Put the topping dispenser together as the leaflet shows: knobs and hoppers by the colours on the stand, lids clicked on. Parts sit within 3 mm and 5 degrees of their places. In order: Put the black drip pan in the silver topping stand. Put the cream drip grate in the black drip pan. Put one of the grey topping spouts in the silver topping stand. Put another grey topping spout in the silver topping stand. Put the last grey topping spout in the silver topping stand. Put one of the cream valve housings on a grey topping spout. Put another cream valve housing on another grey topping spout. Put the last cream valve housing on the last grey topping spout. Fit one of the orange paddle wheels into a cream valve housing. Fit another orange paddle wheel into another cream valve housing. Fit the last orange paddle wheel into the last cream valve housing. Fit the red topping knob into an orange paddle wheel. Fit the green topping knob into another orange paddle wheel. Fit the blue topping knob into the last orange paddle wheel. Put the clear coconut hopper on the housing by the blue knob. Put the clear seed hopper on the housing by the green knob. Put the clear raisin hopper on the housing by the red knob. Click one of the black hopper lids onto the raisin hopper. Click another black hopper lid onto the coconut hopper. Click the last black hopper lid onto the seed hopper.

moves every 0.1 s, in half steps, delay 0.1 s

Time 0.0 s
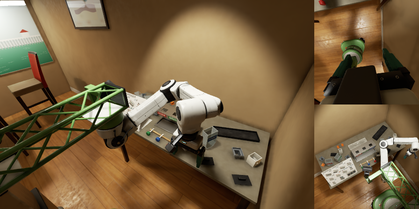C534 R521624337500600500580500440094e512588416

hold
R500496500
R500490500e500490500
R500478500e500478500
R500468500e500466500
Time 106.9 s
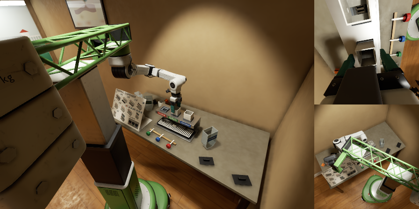C534 R525668483500600500439500421078e474604548

R491428524500502500500
R484440549500504500500
R474478580500506500500e425468536
R465514604500506500500e396482534
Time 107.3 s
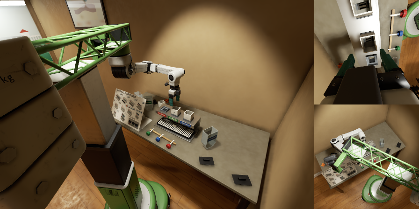C534 R522657493501600500437500422078e466597554

R461530614500506500500e386490527
R462532616500506500500e392492518
R462532616500506500500e401488511
R462532616500506500500
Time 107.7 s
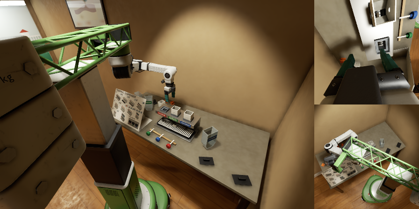C534 R514664518501600500434500425078e443594558

R461532614501506501500
R461532614501506501500
R462530616500506500500
R463530614500506500500e448496494
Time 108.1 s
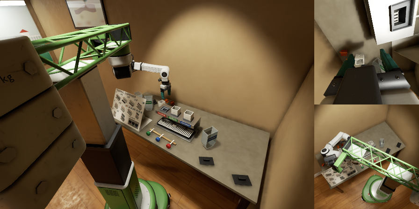C534 R506670542500600499430500428078e427594558

R462534613501506499500e459496494
R463540609503508500500
R467556601503508500500
R474576583500508500500
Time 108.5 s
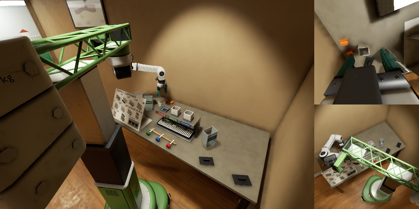C534 R498679565500600500427500432078e420596556

R482588554500506500500
R489586529503506500500
R499566510e514532491
R500542503e513518495
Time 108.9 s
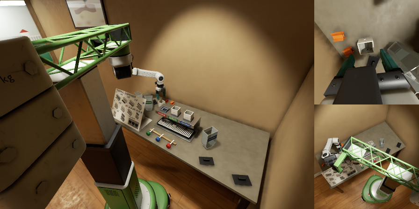C534 R496697573500600500424500435078e422605553

R500518500500500500500
hold
R501500499
hold
hold
